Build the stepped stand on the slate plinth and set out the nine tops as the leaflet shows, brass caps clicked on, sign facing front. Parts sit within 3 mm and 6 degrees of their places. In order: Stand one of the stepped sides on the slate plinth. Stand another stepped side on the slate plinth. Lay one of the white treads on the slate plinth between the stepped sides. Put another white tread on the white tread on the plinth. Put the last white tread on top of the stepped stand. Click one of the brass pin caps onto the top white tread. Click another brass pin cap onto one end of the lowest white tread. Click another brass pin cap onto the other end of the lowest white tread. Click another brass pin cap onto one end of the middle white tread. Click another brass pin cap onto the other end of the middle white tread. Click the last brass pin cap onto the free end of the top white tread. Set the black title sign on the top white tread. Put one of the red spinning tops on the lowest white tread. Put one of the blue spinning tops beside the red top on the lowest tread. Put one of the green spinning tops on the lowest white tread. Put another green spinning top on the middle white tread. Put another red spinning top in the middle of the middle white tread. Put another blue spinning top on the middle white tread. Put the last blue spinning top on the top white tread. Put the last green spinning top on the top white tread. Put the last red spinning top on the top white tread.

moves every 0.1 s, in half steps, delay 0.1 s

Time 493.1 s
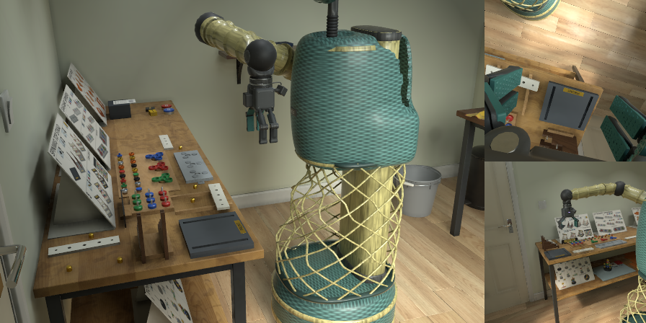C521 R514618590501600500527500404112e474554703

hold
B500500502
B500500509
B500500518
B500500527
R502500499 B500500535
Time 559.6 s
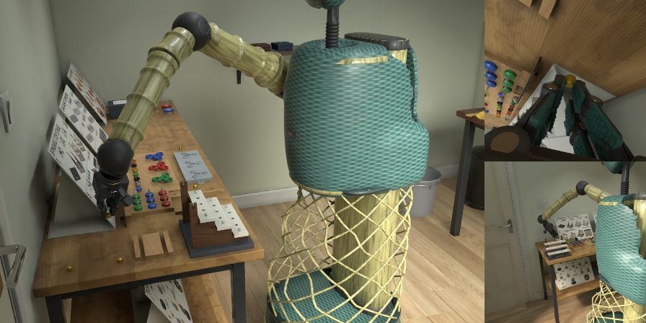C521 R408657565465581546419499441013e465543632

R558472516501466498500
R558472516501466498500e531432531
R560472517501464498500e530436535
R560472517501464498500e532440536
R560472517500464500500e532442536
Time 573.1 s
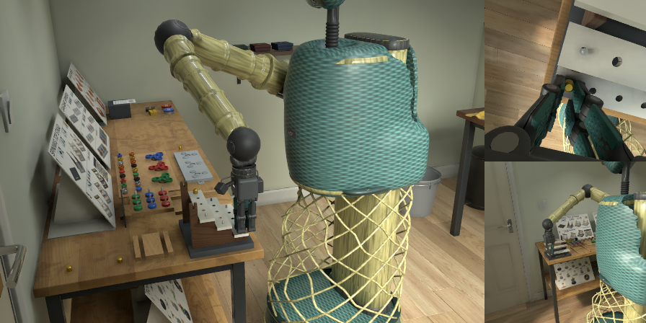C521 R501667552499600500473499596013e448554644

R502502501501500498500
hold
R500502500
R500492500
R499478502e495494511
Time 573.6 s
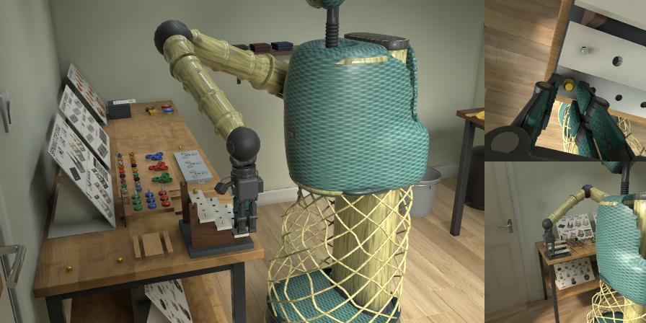C521 R501667552500600501473499596025e448554644

R497460512e493482525
R494452528500500500504e492472537
R489464555e483470553
R484484579e474474570
R480496594e470478579
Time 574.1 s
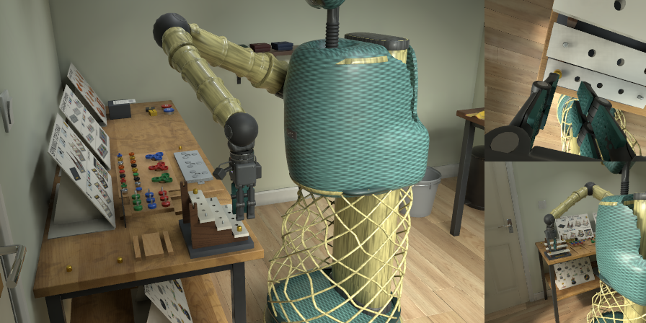C521 R499658561500600501473499596029e444547656

R478498600e470480585
R472498600e471484589
R466500599e472488594
R459500596e473490596
R451500592e474496601
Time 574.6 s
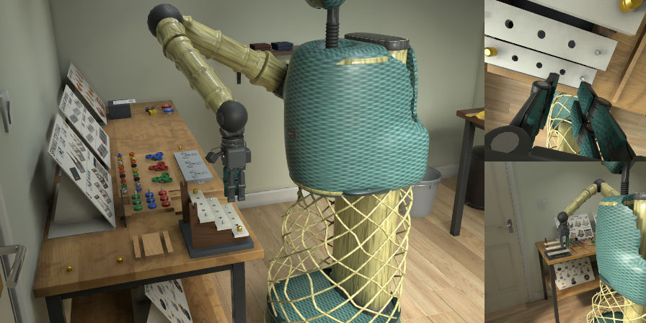C521 R491658588500600500473500596029e436543682

R443500586e475502605
R436500582e479506606
R430498578e485506606
R427500575500500500500e489512607
R431512568e490520597
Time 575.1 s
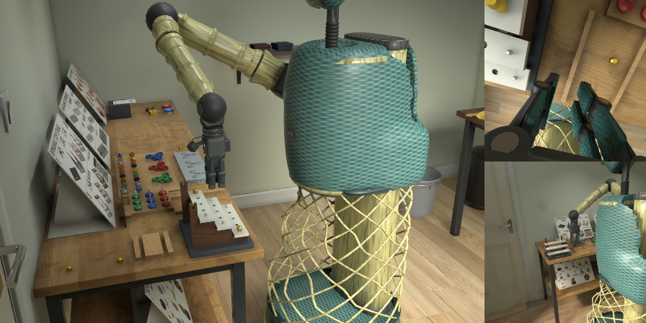C521 R474657611500600500473500596029e431545712

R435528561e491524578
R453550543e488530542
R472566525e485534510
R489558511e486530492
R497538503e491518487
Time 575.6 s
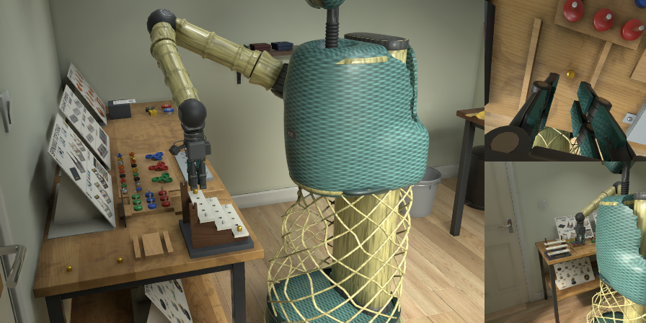C521 R462669623501600500473500596029e427554722

R500518500e494512490
hold
hold
hold
R502512499
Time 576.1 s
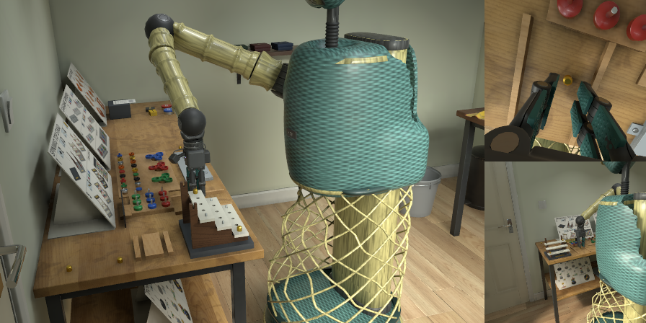C521 R461673623500600500473500596029e426555721

R502524499
R501528498
R500524500
R502514501
hold
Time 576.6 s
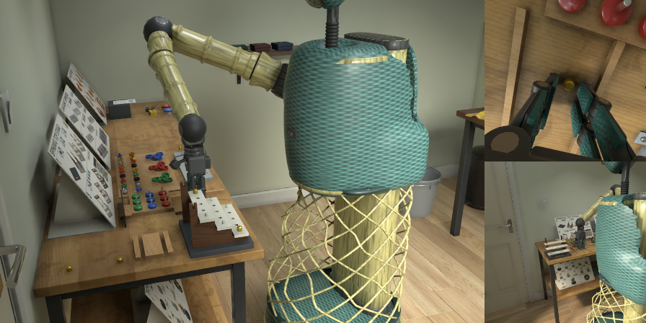C521 R462679623500600500473500596029e425558719

R500500500
R500500500500500500471
hold
hold
hold
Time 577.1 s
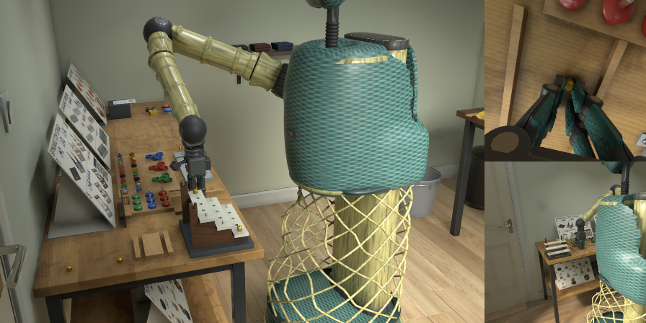C521 R462679623500600500473500596013e425558719

hold
R500488500
R503474497e506488508
R510458488e510478501
R522448475e512472487
R539450457e512470458
